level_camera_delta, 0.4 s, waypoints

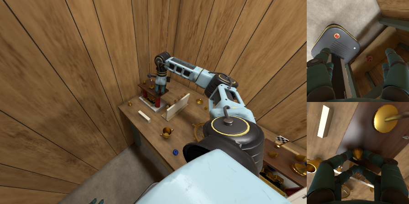R 50 445 541, 0 100 0, 29 0 96, 17, tips 19 -16 130, 19 17 130, -19 4 128, -19 -6 128. L -253 665 -57, 21 92 33, 4 -34 94, 112, tips 19 66 131, 19 -66 131, -19 -66 131, -19 66 131. Base. Head -42 45. Camera 1375, 0 71 71, 100 0 0

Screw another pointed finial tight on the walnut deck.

R499500496500529500485t500518492i500475488m500483490r500517490 L500500500 B500500500
